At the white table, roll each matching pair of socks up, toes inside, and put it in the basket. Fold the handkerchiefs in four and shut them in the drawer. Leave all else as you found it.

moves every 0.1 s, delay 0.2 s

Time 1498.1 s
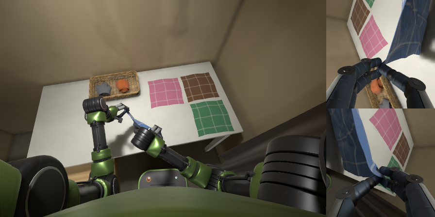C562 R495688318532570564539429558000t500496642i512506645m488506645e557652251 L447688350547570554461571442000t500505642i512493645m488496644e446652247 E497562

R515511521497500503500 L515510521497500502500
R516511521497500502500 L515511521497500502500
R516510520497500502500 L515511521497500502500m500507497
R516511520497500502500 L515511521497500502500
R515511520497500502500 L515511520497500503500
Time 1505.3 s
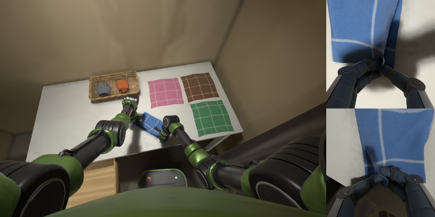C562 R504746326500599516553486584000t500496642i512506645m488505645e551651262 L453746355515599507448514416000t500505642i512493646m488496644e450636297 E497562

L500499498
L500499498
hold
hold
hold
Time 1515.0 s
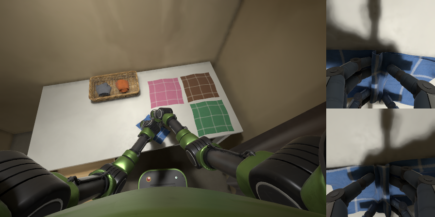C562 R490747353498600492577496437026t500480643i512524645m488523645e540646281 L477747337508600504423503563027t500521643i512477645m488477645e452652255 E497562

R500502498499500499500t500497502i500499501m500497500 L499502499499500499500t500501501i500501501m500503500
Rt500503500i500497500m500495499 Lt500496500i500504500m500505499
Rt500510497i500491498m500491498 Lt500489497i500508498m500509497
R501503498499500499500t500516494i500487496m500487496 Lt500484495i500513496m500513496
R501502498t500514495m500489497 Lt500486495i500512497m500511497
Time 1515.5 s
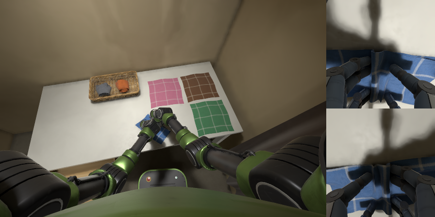C562 R490746353498600492577496437031t500477645i512525647m488524647e540646281 L477746338508600504423504563032t500524645i512475646m488475647e451652256 E497562

R501501499499500499500t500510497i500491498m500491498 L501500499499500499500t500491497i500509498m500508498
R500500499t500506499i500494499m500494499 Lt500494499i500506499m500506499
Rt500505499i500494499m500494498 Lt500496500i500505500m500505500
R500500499500500499500t500506499i500494499m500493498 L500499499500500499500t500496500i500504500m500504500
R500499499499500499500 Lt500495499i500505499m500505499
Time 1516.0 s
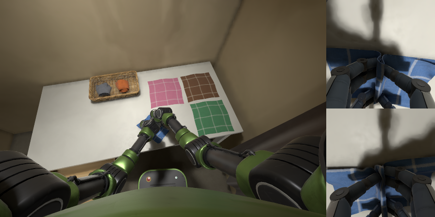C562 R490747352499600490577495437005t500491641i512513643m488513644e540645282 L477747337509600502423505563001t500508640i512489643m488489643e452652255 E497562

R500499499499500499500t500505499i500495499m500494499 L499500499499500499500i500506499m500506499
R500500499499500499500t500505498i500494499m500494498 L499500500499500499500t500494498
Rt500506498m500493498 L500500500499500499500i500507498m500507498
R501500499499500499500 Lt500493498
Ri500493498m500493498 Lt500494498i500506498
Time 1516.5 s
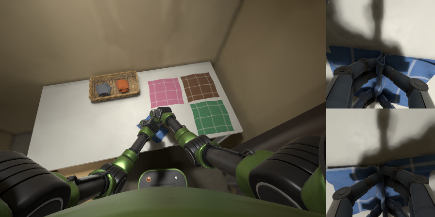C562 R490747352500599489577493437001t500493641i512511644m488511644e539645282 L477747337510599502423507563000t500507641i512490644m488490644e452652255 E497562

Rt500507498 Lt500495498m500505498
Rm500492497 Lt500494498m500507498
Rt500508497i500493498 Lt500492497i500508498
Lm500508497
Rm500491497 Li500508497
Lt500491496i500509497m500509497
hold
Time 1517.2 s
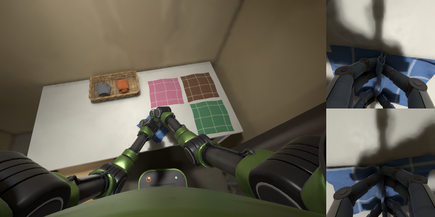C562 R490747352501599488577492437000t500493642i512510645m488510645e539645283 L477746337511599501423508563000t500507643i512490645m488491645e452652256 E497562

Ri500492497
Rt500509496
Lm500509496
Lt500490496
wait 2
R500500499
R500499499501500500500 L500500499
R501496499501500501500 L500497498501500501500
R501492499502500502500 L500493498502500502500
R501488499503500503500 L501488498503500503500i500510496
R501485498503500504500 L501484498503500503500
R500481498503500504500 L501481498503500503500
R500478498502500503500 L500479499502500503500
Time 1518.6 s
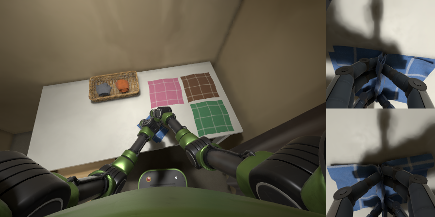C562 R490745352500600490577494437000t500493642i512510645m488510645e541646279 L477744337509600503423505563000t500507643i512490646m488491645e451652253 E497562

R500475499502500502500 L500476500
R501473500 L500473500501500501500
R501471500 L500471499
R500469500 L500470499
R500469499 L500469499
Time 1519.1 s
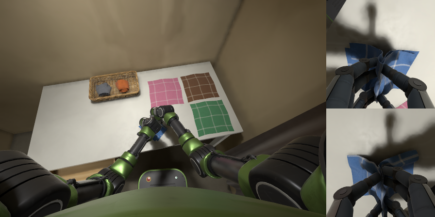C562 R490735352495600494577500436000t500493642i512510645m488510645e545649273 L477735337505600506423500563000t500507643i512490646m488491645e449652250 E497562

R500469499 L500469499
R500470499 L500470499
R500471499 L501471499
R500475499 L501475499
R500479499 L500479499
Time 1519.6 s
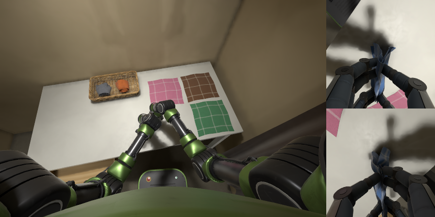C562 R490721352495600494577500436000t500493642i512510645m488510645e547650269 L477721337505600506423500563000t500507643i512490645m488491645e448652247 E497562

R500486499 L500486499
R500492499 L500492499
hold
hold
hold
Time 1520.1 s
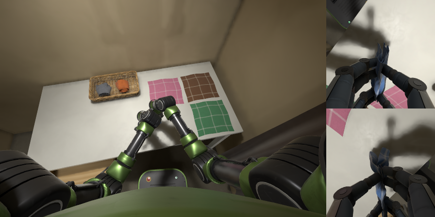C562 R490713352495600494577500436000t500493642i512510645m488510645e547650268 L477713337505600506423500564000t500507643i512490645m488491645e447652246 E497562

hold
B500500502
B499502507
B498504516
B496505525
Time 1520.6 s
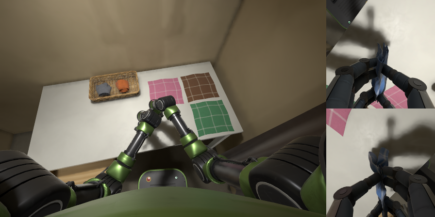C562 R490713352495600494577500436000t500493642i512510645m488510645e547650268 L477712337505600506423500563000t500507643i512490646m488491645e447652246 E497562

L498499499500500500500 B495507534
B494509542
B493511549
B492512556
B491513563
